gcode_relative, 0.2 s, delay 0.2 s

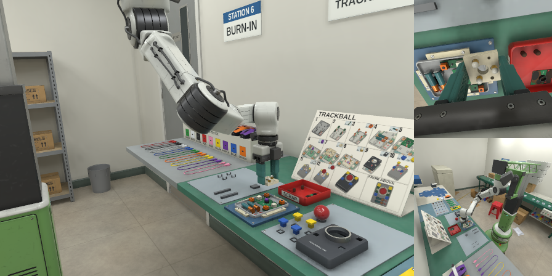R 653 -168 73, 0 0 -100, 100 6 0, 50. Base. Camera 15 -918 440, 47 86 -22, 87 -49 -5

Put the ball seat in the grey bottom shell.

G91 G1 X-12.8 Y-13.2 Z-15.9 A0.0 B0.0 C-0.9 S43.7
